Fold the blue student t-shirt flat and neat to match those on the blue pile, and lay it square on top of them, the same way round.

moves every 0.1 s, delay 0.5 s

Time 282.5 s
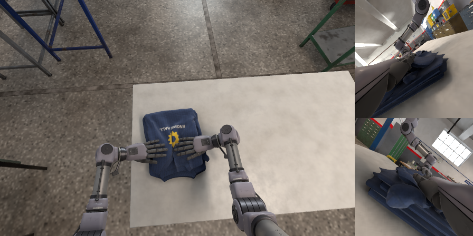C569 R518718289456589493412455485030t555604574i530643597m505654602r480644597l456622585e558651228 L465714281543590507411543485030t556396574i531355595m505347602r480355598l456378585e433652204

L500505500
Rm500500497 L500505499i500502502
Rm500501497 L500505500500500500500i500503503r500501500
Rm500499500 L500506500
Rm500498502r500501500 L500506499i500503503m500501502
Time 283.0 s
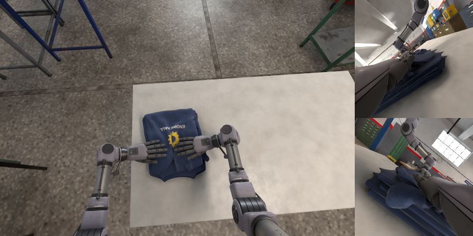C569 R518718289455589493412455485029t555604574i530643597m505652604r480644597l456622585e558651228 L465716281543590507411543485031t556396574i531355595m505346601r480355598l456378585e433652205

L500506499i500503503
Rm500498503 Lt499499500r500501501l500501501
Rm500498503r500499501 Lm500502502
Rm500498504 Li500502503r500501502
hold
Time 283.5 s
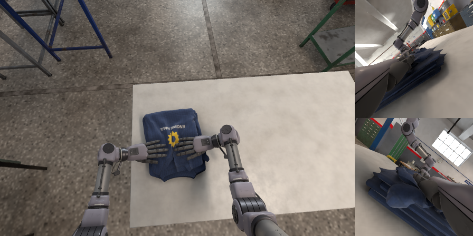C569 R518718289456589493412455485029t555604574i530643597m505653600r480644597l456622585e558651228 L465719282544590507412544485030t556396574i530356596m505346601r480355597l456377585e433652206

Rm500499502 Lt501500500i500503504l500501501
Ri500499500m500500501 Lt501501500r500502502
L498503499m500502502
L496503498t499500501
Ri500501500 L496503498r500501502
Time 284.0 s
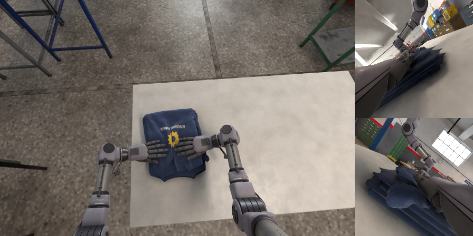C569 R518718289456589493412455485029t555604574i530643597m505653602r480645597l456622585e558651228 L465719282544589507412545485029t556396574i530356596m505346602r480355596l456378585e433652207

Ri500500501 L496503498l500501501
Ri500500501 L495503498t500500499
L494503498l500501502
L495503498t499499500i499504504r500501501
L495503498
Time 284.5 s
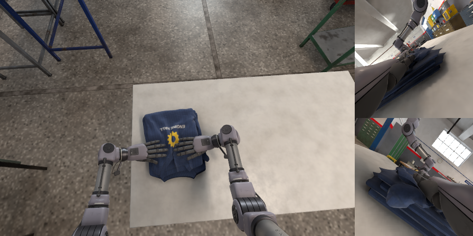C569 R518718289456589493412455485029t555604574i530643597m505654602r480645597l456622585e558651228 L465719282544589507412545485030t557397575i530356596m505347602r480356597l456378585e432652207

L494503498i499504505l500501500
Ri500499500 L494503498t498499500r500502501l500500499
hold
Rm500498501
Lt500501500l500499498
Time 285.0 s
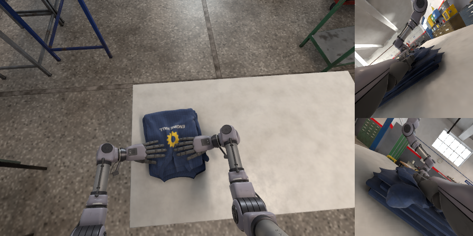C569 R518718289456589493412455485030t555604574i530644597m505654602r480645597l456622585e558651228 L463719281544590507412545485029t556396574i530357596m505347602r480355597l456378585e431652207

Ll500499498
Ll500499497
Ri500499501 Ll500498496
Lt499499500i499505505l499497494
Ll499496493
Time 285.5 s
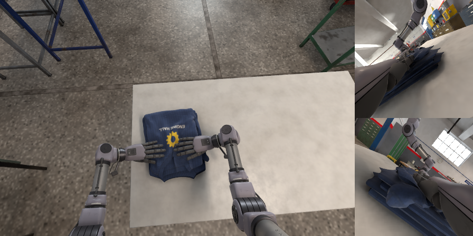C569 R518718289456589493412455485029t555604574i530643596m505653602r480645597l456622585e558651228 L462719281544590507412545486029t555396574i530356596m505347602r480356597l456379587e430652207

Li499505505l499496493
Ll499496492
Rr500499501 Lt501500500r500500502l499496492
Ll499497492
Ri500500501m500499502 L497503499l500501500
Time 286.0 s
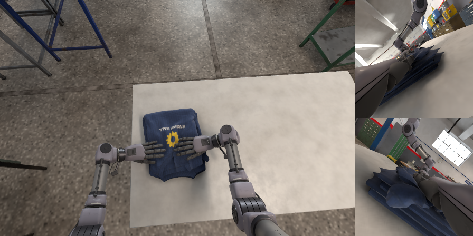C569 R518718289456589493412455485029t555604574i530643597m505653601r480645597l456622585e558651228 L462719281544590507412545486029t555396574i530357597m505347602r480356597l455376584e430652207

Lm500501502l501503505
Lt501501500i499505506r500501501l501503505
Ll501503505
Lt500500501m500501501l501503504
Lr500502502
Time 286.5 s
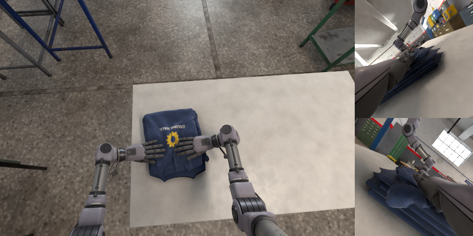C569 R518718289456589493412455485030t555604574i530643597m505653601r480644598l456622585e558651228 L462719281544590507412545485029t556396574i530357597m505347602r480355597l455374578e430652207

Ll500501500
Rr500500499 Lm500502501l500501500
Ll500499498
Lt499499499r500501501l500501499
Lm500501501l500498496
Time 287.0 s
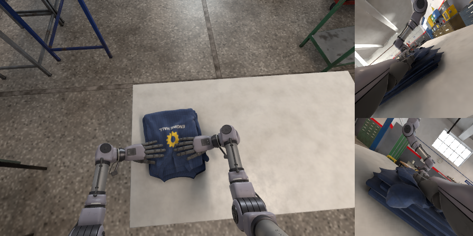C569 R518718289456589493412455485029t555604574i530643597m505653602r480644598l456622585e558651228 L462719281544589507412545486030t556397575i530357597m505346602r480355597l456378586e430652207

Rr500500501 Ll500501498
Ll500500497
Ll499498494
Lr500501501
hold
Lm500501502l500500501
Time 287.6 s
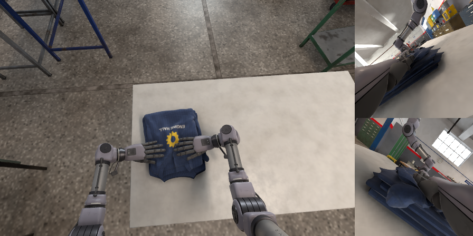C569 R518718289456589493412455485030t555604574i530643597m505653602r480645597l456622585e558651228 L462719282544589508412545486028t555396574i530357597m505347602r480355598l456379587e430652207

Lt500500501l500501504
Lm500501502
Ll500502503
Lt499500500
Lt501500500l500501502
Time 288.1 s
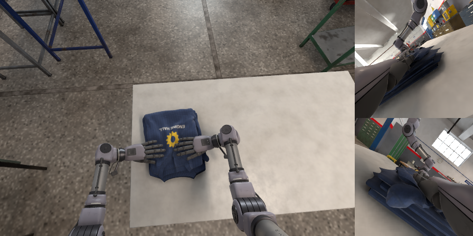C569 R518718289456589493412455485030t555604574i530643597m505653602r480645597l456622585e558651228 L462719281544589507412545485029t555396574i530357597m505347602r480355597l455376580e430652207

Li499506505
hold
Ll500501500
Lt499500500l500499499
Li499505506
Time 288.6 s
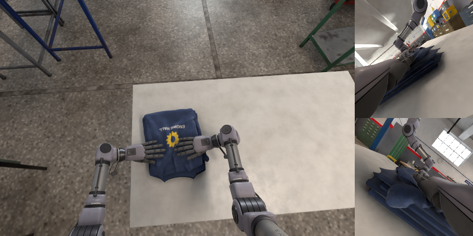C569 R518718289456589493412455485030t555604574i530643597m505653602r480645597l456622585e558651228 L462719281544589507412545485029t555396575i530357597m505346602r480355597l456377584e430652207

Ll500499499
Li499505506l500499498
Rm499498502 Lr500502502l500500499
R500500499 Ll500500498
R500495499 Lt500499500i499505505m500502501l500500498
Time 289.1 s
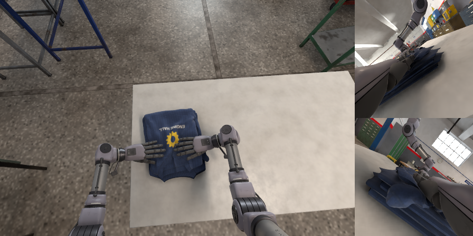C569 R518718289456589493412455485030t555604574i530643597m505653602r480645597l456622585e558651228 L462719281544589507412545485029t555396574i530357597m505346602r480355597l456377585e430652207

R500489499 Ll500500498
R499486500500500499500i500500499 Lr500501501l500499497
R499485500i500500499m500501499 Lt501500500i499504505l499498495
R500485499 Lt500500499m500501501l499497493
R501487499500501499500 Lt500500499l499496493
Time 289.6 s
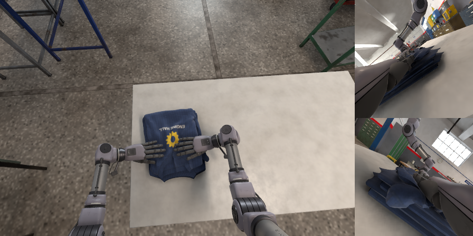C569 R518718289456589493412455485029t555604574i530643597m505653602r480645597l456622585e558651227 L462719281544589507412545485029t556396574i530357597m505346602r480356598l456378586e430652207

R504490498499503499500m500501499 Lt499500500r500501501l499496492
R507492497499504499500 Lm500501501l500501501
R513492496500505498500 Lt498499501
R518492494501505498500 Lr500501502l501503505
R523494492500505498500 Lt501500500m500500502
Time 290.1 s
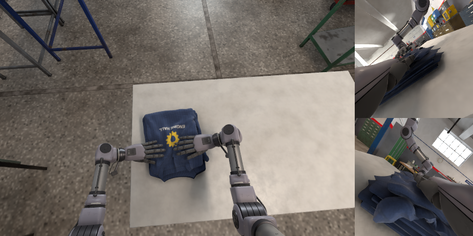C569 R519710289457590493411456485029t555604574i530643597m505653603r480645598l456622585e558652223 L462719281544589507412545485029t557396574i530357597m505347602r480356597l455376583e430652207

R526495492500505498500 Lt501500500l500502503
R527496491500506498500
R526498490500506498500 Lt499500500m499500500
R524500490500506498500 Li499505506
R523500490500507498500 Ll500500501
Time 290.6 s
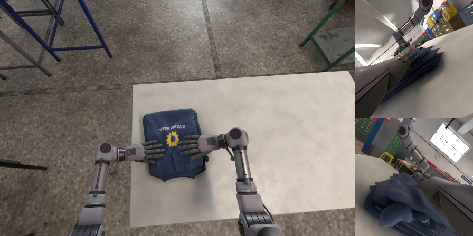C569 R526705287460591497409460493029t555604574i530643597m505654602r480645598l456622585e566652215 L462719281544589507412545485029t556396574i530357597m505347601r480355597l455377582e430652207

R524501489500508498500 Lm500500499
R525501488500508498500 Lr500501501
R523502489500508498500 Li499505505l500501501
R522502489500508498500 Lm500499498
R520502489500508498500 Lm500499498l500501501
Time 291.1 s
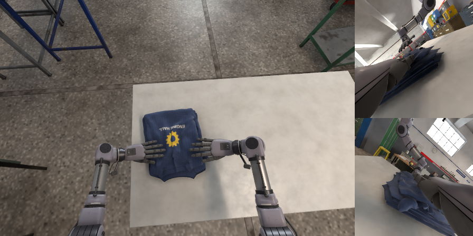C569 R540704282463593501407463503029t555604574i530643597m505654602r480645598l456622585e581649205 L462719281544589507412545485030t556396574i530356597m505345601r480355598l456378585e430652207

R518503489500507498500 Lm500499497
R516504489500507499500 Lm500499497
R513503491500506499500 Lm500499496
R512505491500505499500 Lm500498494r500501500
R510508492500505499500 Lm500498494r500501500
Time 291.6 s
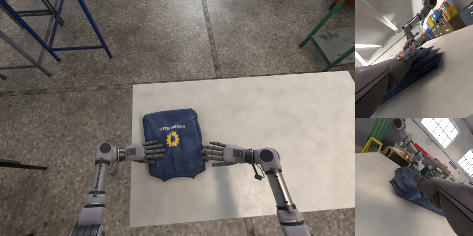C569 R554705276468595507407468520029t555604574i530643597m505654602r480645598l456622585e596642195 L462719281544589507412545485029t556396574i530357597m505346602r480356598l456378585e430651207

R508511494500504499500 Lm500500501
R506513494499503499500 Li499505505m500503505r500500501l500501500
R505513495499503499500 Lm500504507
R504511495500502499500 Lm500502503
R502506497 Li499505505
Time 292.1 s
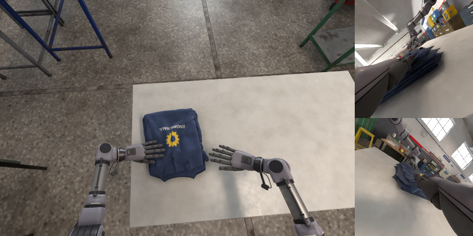C569 R562707271471595509409469529029t555604574i530643597m505654602r480645598l456622585e603636188 L462719281544589507412545485030t556396574i530357597m505345598r480356597l456378586e430651207

R500502499 Lt500500501i499505505r500502502
Lm500501501
Ll500500501
hold
Lm500501501
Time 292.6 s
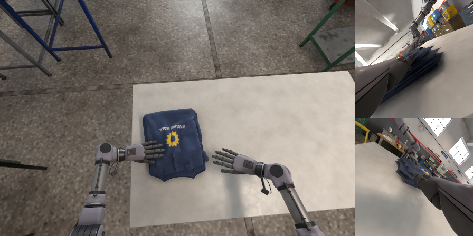C569 R565713269473596510411471534029t555604574i530643597m505654602r480645598l456622585e603636187 L462719281544589507412545485029t556396574i530357597m505346601r480355597l456378585e430652207

R499500500 Lt501500500
Lm500501502
Lt501500499i499504505
Lt498499499
Lt499499500
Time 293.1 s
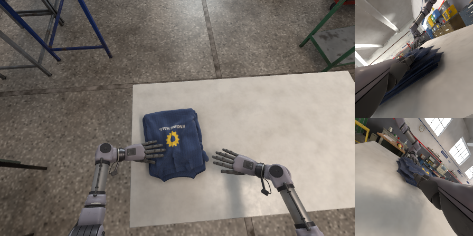C569 R565713269473596510411471534029t555604574i530643597m505654602r480645598l456622585e602636187 L462719281544589507412545485029t556396575i530357597m505346601r480355597l456378585e430652207

hold
hold
R498501501 Lt501500500
R496503502 Lt501500500i499505506
R494504502 Lm500502501
R493504503500501500500 Lt498500500
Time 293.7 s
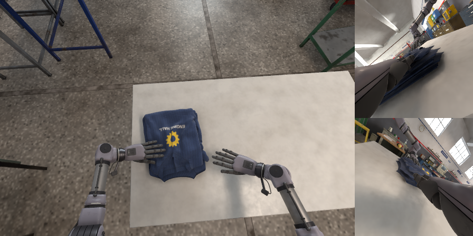C569 R565713269473596510411471534029t555604574i530643597m505654602r480645598l456622585e602636187 L462719281544589507412545485029t556396574i530357597m505346602r480355598l456378585e430652207

R492503504 Lt499500500m500502501
R491503504
R490503504 Li499505505
R490503505 Li499505505
R490502505 Li499505505
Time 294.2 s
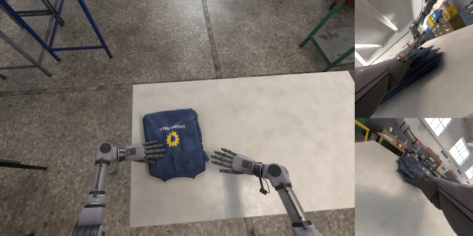C569 R563715270473596511411471534029t555604574i530643597m505654602r480645598l456622585e599639188 L462719281544589507412545485029t556396574i530357597m505347602r480355598l456378585e430652207

R490502505 Li499505505m500501502r500501501
R490501504
R490501504 Lm500501502
R492501503
R493501503 Lm500501501
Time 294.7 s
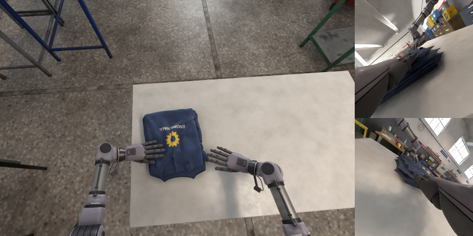C569 R558716272473596511411471535029t555604574i530643597m505654602r480645598l456622585e593642189 L462719281544589507412545485029t556396574i530357597m505347602r480355598l456378585e430652207

R496500502
R498500501
Li499504505
Li499504505
Ll500501500
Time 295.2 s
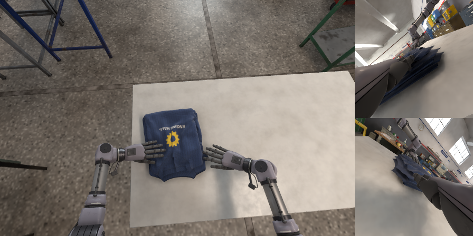C569 R553717275473596511411471535029t555604574i530643597m505654602r480645598l456622585e588645190 L462719281544589507412545485029t556396574i530357597m505347602r480355597l456378585e430652207

hold
R500501500 Li499505505
R499503500 Li499505505
R499504500 Li499505505l500501501
R498504500
R498504499i500500501m500499501
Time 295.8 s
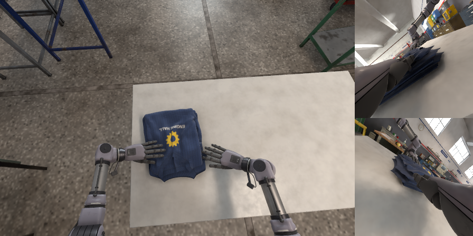C569 R552717275473596511411471535029t555604574i530643597m505654602r480645598l456622585e587645191 L462719281544589507412545485029t556396574i530357597m505347602r480355597l456378585e430652207

R497503499499500500500 Ll500501502
R497502500m500498503
R497502500i500498503 Ll500500501
R496502500m500497503 Li499504505
R496502500 Li499504505
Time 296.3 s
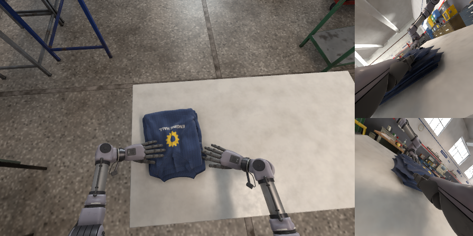C569 R552718275472595511411470535031t555604574i530644595m505655600r480645598l456622585e586645191 L462719281544589507412545485029t556396574i530357597m505347602r480355597l456379585e430651207

R496502500m500496503 Lm500500501
R496502500 Li499505505r500501502
R495502500m500497504 Li499505505
R494502500 Lr500502502
R494502500 Lr500501500
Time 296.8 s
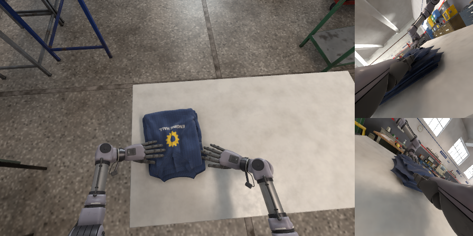C569 R551718276471595511411469535031t555604574i530644596m505654601r480645598l456622585e585646192 L462719281544589507412545485029t556396574i530357597m505347602r480355597l456378586e430651207

R494502500
R494502500i500498502 Li499504505r500501501
R493502500m500497504 Li499504505
R494502500i500497502 Ll500500499
Rm500496504 Li499505505m500501501
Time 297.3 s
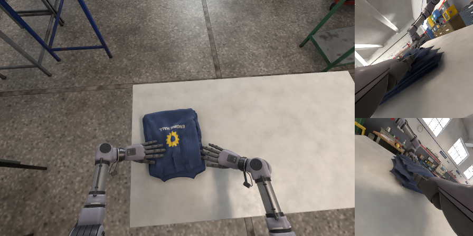C569 R548718276471595511411469535030t555604574i530644596m505654601r480645598l456622585e583647192 L462719281544589507412545485030t556396574i530357597m505346601r480356598l456378586e430651207

Li499505505m500501500
Lm500501500
R499503499 Lm500501499l500500501
R499501499i500498503 L498502498m500501499
R500497499 L498499498m500501498
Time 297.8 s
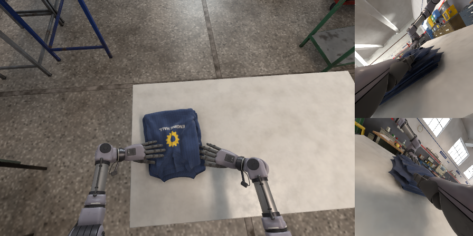C569 R546718277471595511412469535029t555604574i530643596m505654602r480645598l456622585e581647192 L462719281544589507412545485029t556396574i530357597m505346602r480356598l456378585e430651207

R500494499499499497500 L498496498
R501493499 L499493499i499503503m500499495
R502493499500500498500i500501500m500499501 L499491500500500502500m500499499r500500499
R507495499i500502498m500502498 L499490500i499501501m500499500r500499499
R511497498m500503497 L499488500i500499500m500499501
R514497498i500502497 L498487501i500498498m500501502
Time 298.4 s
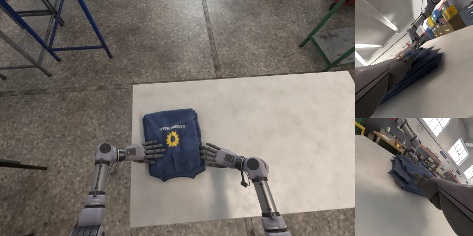C569 R546716276472596510411471534027t555604574i530641599m505651604r480645598l456622585e581647191 L462718281544590507412544485028t556396574i530359599m505348602r480356598l456378585e430652206

R516496499500499499500i500502497 L497486501i500497497m500501502
R516496499499498499500 L496487502500500501500
R515496500499497499500 L495488503499500502500
R514496501500497499500 L492489504499500502500
R512495503500496499500 L489490506500500503500
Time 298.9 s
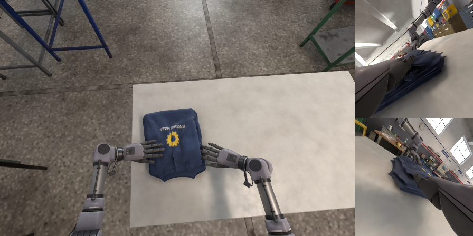C569 R550714276474596510410472534028t555604574i530641600m505652603r480645598l456622585e586645190 L461713281542590507411543485029t556396574i530359600m505345600r480355597l456378585e429651203

R511494506499495498500 L486490506500500503500
R511494510499495497500 L485490507500500503500
R511494513499495497500 L485492508499500504500
R510493516499495498500 L485493508499500504500
R509492519500494498500 L486494508499500503500
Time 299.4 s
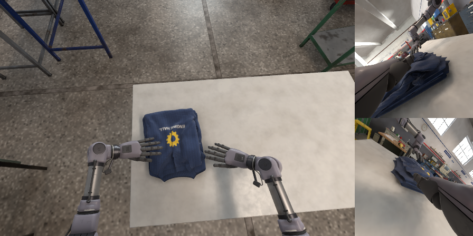C569 R558711276476597508408474529028t555604574i530641600m505653602r480645598l456622585e594642192 L457706283539592506409539485029t556396574i530357597m505347602r480355597l456378585e425650203

R507492520500494498500 L485495508500500503500
R506492522499494497500 L484496509500500504500
R505493522499494497500 L484496509499500504500
R502494522499495498500 L483496510499500503500
R501494521499495498500 L483496510499500503500
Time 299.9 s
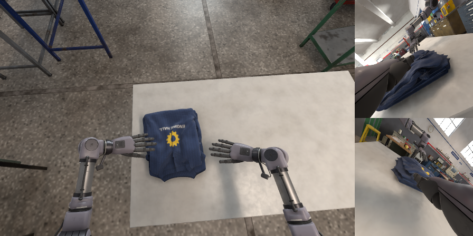C569 R564708282479598505405478521028t555604574i530641600m505653602r480645598l456622585e597643202 L450701287533594505407534484029t556396574i530357597m505347602r480355597l456378585e420649206

R500495519500495498500 L484496510500500504500
R500496518500495497500 L485497510500500504500
R499496517500495498500 L486498510499500503500
R498496518500495498500 L486498512499500503500
R498496518500495498500 L487499512500500503500
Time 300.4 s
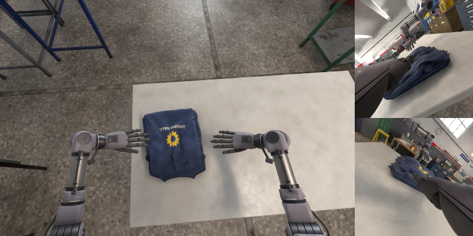C569 R566704294483599502402483511028t555604574i530641600m505653602r480645598l456622585e593645217 L440699291527596504405528484029t556396574i530357597m505347602r480355597l456378585e415647211

R498496518500496498500 L488500511500500504500
R499497517500496499500 L490500511500500504500
R499497516500496499500 L491500511499500503500
R499497517500496498500 L491500512499500503500
R498498516500496498500 L491500512500500503500
